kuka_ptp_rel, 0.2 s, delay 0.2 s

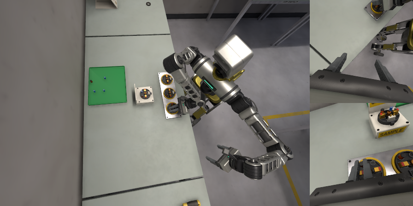R joints 123 -4 -113 122 -95 93 152, 356 -35 45, 61 -38 -69, -52 -85 0, 11. L joints 122 74 -96 100 -55 99 -55, 379 306 177, 0 -42 -91, -100 -1 0, 84. Torso joints 297. Base. Camera 700 60 953, -29 -21 -93, -77 63 10

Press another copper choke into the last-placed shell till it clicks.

R: PTP_REL {A1 -0.43, A2 -0.28, A3 -0.47, A4 -0.16, A5 -0.43, A6 -0.21, A7 0.28}
R: GRIP(0.0)
L: PTP_REL {A1 -0.04, A2 -0.07, A3 -0.02, A4 -0.09, A5 -0.01, A6 -0.01, A7 -0.04}
